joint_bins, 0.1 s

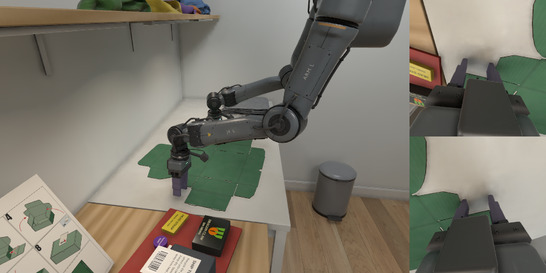R joints 13 7 -15 66 -5 -79 19, 481 -237 17, 0 -15 -99, 0 -99 15, 47. L joints 12 5 -17 66 4 -79 11, 480 230 17, 0 16 -99, 0 -99 -16, 47. Torso joints 694. Base. Camera 135 913 582, 30 -85 -42, -95 -32 -3

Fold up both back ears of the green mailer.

128 127 127 128 129 128 129 131 128 127 126 128 129 128 129 131 128 128 128 128
